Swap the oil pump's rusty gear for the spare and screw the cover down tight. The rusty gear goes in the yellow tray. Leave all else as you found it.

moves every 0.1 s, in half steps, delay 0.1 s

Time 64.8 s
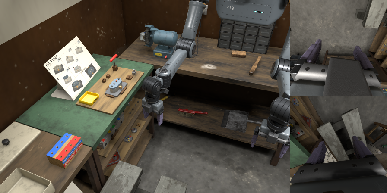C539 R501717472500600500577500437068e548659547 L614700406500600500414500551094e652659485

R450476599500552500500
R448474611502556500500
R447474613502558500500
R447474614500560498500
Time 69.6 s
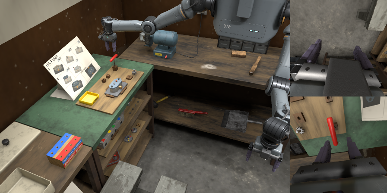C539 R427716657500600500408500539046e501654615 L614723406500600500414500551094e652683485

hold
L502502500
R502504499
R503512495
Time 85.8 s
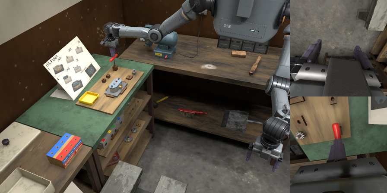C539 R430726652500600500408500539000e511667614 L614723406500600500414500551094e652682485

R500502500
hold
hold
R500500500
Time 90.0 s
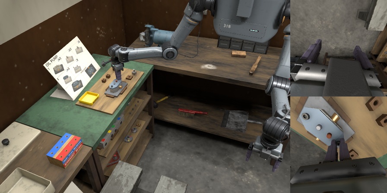C539 R443742600500600500439500579012e530686591 L613723406500600500414500551094e652682485

R502500500500384500500
R502500500500382500500
R502500500500382500500
R502500500500382500500
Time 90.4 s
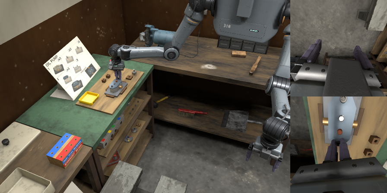C539 R443742600500600500400500501012e533687592 L613723406500600500414500551094e652682485

R502500500502382500500
R502500500502382500500
R502500500500382500500
R502500500500384498500
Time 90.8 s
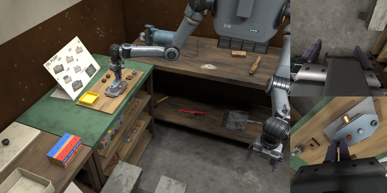C539 R443742600499600500437500423012e534688592 L613723406500600500414500551094e652682485

R502500500500382498500
R502500500500382500500
R502500500500382500500e479488509
R502500500502382499500
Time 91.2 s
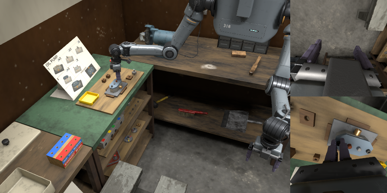C539 R443742600499600499521500402012e532687592 L613723406500600500414500551094e652682485

R502500500502382499500
R502500500500384500500
R502500500500384500500
R502500500500382500500
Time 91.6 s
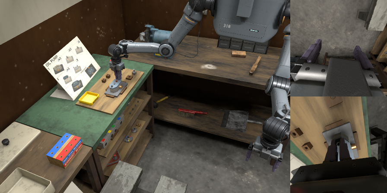C539 R443742600500600500589500455012e527684595 L613723406500600500414500551094e652682485

R502500500502382500500e484488515
R502500500502382500500e497498503
R502500500500382500500e500500500
R502500500500384500500e500500498
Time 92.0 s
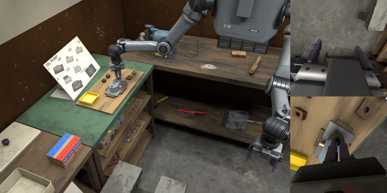C539 R443742600500600500591500543012e523681598 L613723406500600500414500551094e652682485

R502500500500384500500e500502498
R502500500500384500500e500502498
R502500500500382500500e500500500
R502500500500384500500e500500500
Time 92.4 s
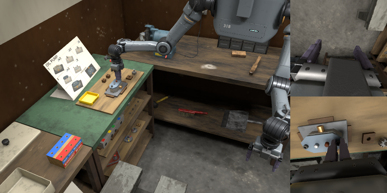C539 R443742600500600500523500597012e523681598 L613723406500600500414500551094e652682485

R502500500500384500500e495496505
R502500500502386500510e489490512
R502500500502406500508
R502500500500432500500
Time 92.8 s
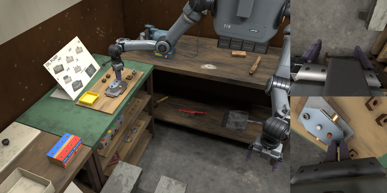C539 R443742600500600500441500581012e522680599 L613723406500600500414500551094e652682485

R502500500500464500500
R500500500500490500500
hold
hold
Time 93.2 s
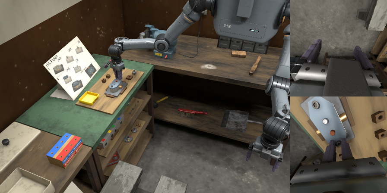C539 R443742600500600500424500565020e520678603 L614723406500600500414500551094e652682485

hold
hold
R500500500500526500500e508508485
R500500500500558500500
R500502498500586500500
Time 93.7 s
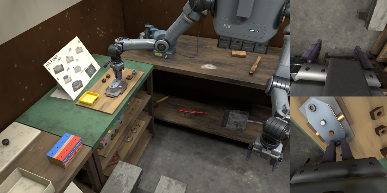C539 R443742600500600500434500575020e520679601 L613723406500600500414500551094e652682485

R500500500500606500500
R500500500500614500500
R500500500500616500500
R500500500500616500500
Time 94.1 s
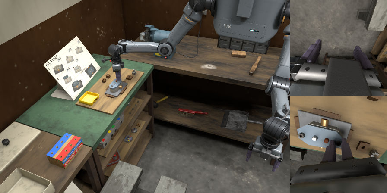C539 R443742600500600500509500600020e525683596 L614723406500600500414500551094e652682485

R500500500502616500500
R500500500502614500500
R500500500500614500500
R500500500500616500500
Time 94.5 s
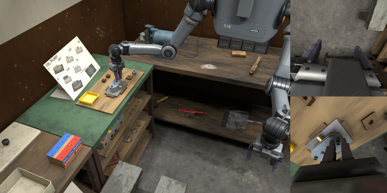C539 R443742600500600500584500555020e530686593 L614723406500600500414500551094e652682485

R500500500502616500500
R500500500502616500500
R500500500500614500500
R498500500500614500500
